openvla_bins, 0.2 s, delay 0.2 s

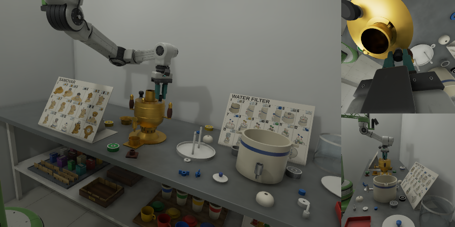R -52 -87 1084, -9 96 28, 88 -5 46, 26. Base. Camera 469, 9 -96 -28

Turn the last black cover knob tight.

128 128 128 121 207 151 0 128 128 128
